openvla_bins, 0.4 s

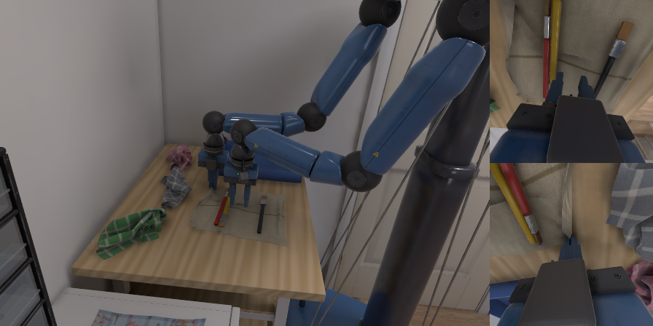R -110 72 1119, -6 89 44, -99 -10 7, 1. L -17 116 986, -6 89 45, 99 11 -9, 32. Base. Camera 583, 6 -90 -44

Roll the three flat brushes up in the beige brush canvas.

128 128 128 128 128 128 0 169 139 116 128 128 127 78 128 128 128
